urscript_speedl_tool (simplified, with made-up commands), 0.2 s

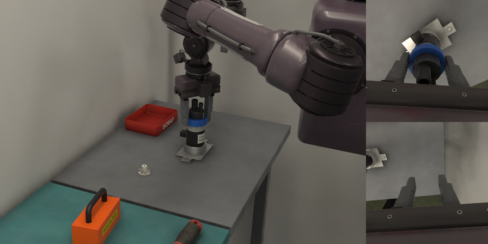R 140 431 1499, 0 100 0, 41 0 91, 38. L 51 571 1292, 0 100 0, 88 0 48, 57. Base. Camera 668, 1 41 91, 100 -3 0

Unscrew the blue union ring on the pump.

right: speedl(in_tool([0.000, 0.000, 0.000, 0.00, 0.00, 0.00]), a=5)
right: rq_move(168)
left: speedl(in_tool([-0.003, -0.004, 0.000, 0.01, 0.00, -0.40]), a=5)
left: rq_move(88)
set_base([0.000, 0.000, 0.00])
